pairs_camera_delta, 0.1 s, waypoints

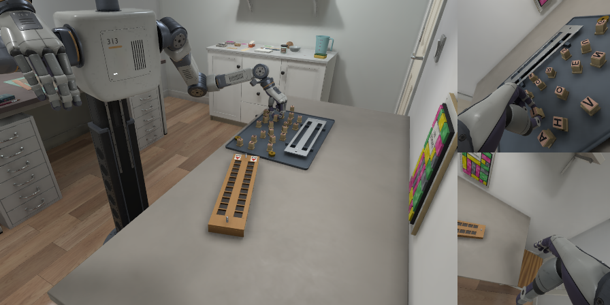R -312 -110 528, -1 86 50, 73 35 -59, 96, tips 15 -12 123, 21 106 124, 4 106 125, -13 107 122, -28 104 102. L 228 -175 1377, -1 87 50, -82 -29 49, 4, tips 15 -34 124, 15 -62 125, 7 -44 71, -10 -40 63, -21 -39 57. Base. Camera 1434, 1 -86 -50

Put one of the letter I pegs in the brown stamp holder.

R: position x=+0 y=+0 z=+1 | L: position x=+0 y=-24 z=-14 grip=-4 thumb thumb_x=+2 thumb_y=-15 thumb_z=-5 index index_x=+3 index_y=+16 index_z=-6 middle middle_x=+0 middle_y=+0 middle_z=-4 ring ring_x=+0 ring_y=+0 ring_z=-4 little little_x=+0 little_y=+0 little_z=-3 | base forward=+0 left=+0 turn_left=+0.0
